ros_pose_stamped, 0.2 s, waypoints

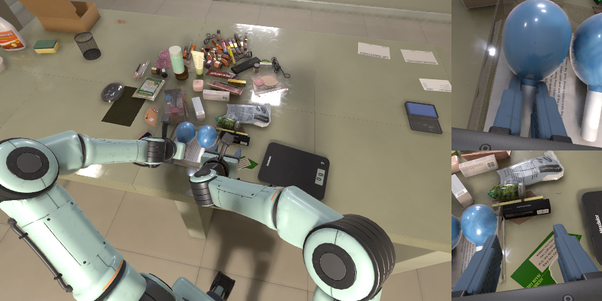R 360 256 130, 78 26 -57, 32 -95 0, 60. L 340 438 33, 58 19 -79, 32 -95 0, 16. Camera 16 38 750, 46 30 -83, 54 -84 0
right_pose: {position: {x: 0.3598, y: 0.2565, z: 0.1299}, orientation: {x: -0.875, y: -0.143, z: -0.457, w: 0.073}}
right_gripper: {position: 0.0600}
left_pose: {position: {x: 0.3400, y: 0.4385, z: 0.0326}, orientation: {x: -0.935, y: -0.152, z: -0.317, w: 0.053}}
left_gripper: {position: 0.0161}

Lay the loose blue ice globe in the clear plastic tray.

right_pose: {position: {x: 0.3604, y: 0.2567, z: 0.1294}, orientation: {x: -0.873, y: -0.149, z: -0.457, w: 0.076}}
left_pose: {position: {x: 0.3401, y: 0.4376, z: 0.0270}, orientation: {x: -0.934, y: -0.153, z: -0.319, w: 0.054}}
left_gripper: {position: 0.0130}
